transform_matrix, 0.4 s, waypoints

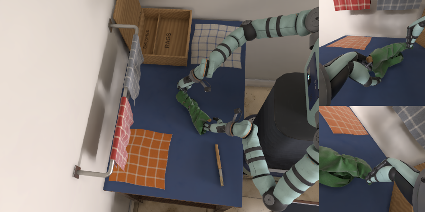R 588 -52 65, -1 0 -100, 98 17 -1, 0, tips 9 36 105, 18 35 103, 5 46 108. L 457 82 35, 33 -62 -71, -88 -47 0, 30, tips 13 -18 104, 17 -61 105, 3 -61 105. Base. Camera 519 560 1364, 13 -37 -92, -99 -12 -9
right matrix: -0.173 0.985 -0.007 0.588 0.985 0.173 -0.002 -0.052 0.000 -0.007 -1.000 0.065; gripper: 0.000; thumb: 0.009 0.036 0.105; index: 0.018 0.035 0.103; middle: 0.005 0.046 0.108
left matrix: 0.334 -0.883 0.330 0.457 -0.625 -0.469 -0.624 0.082 0.705 0.002 -0.709 0.035; gripper: 0.030; thumb: 0.013 -0.018 0.104; index: 0.017 -0.061 0.105; middle: 0.003 -0.061 0.105
base: 0.000 0.000 0.000

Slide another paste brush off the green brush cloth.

right matrix: -0.170 0.985 -0.006 0.588 0.985 0.170 -0.002 -0.053 -0.001 -0.007 -1.000 0.064; thumb: 0.015 0.058 0.097; index: 0.016 0.027 0.098; middle: 0.004 0.034 0.102
left matrix: 0.334 -0.883 0.331 0.470 -0.625 -0.470 -0.624 0.075 0.706 0.002 -0.708 0.035; index: 0.017 -0.060 0.105; middle: 0.003 -0.060 0.105
base: 0.001 -0.001 0.000
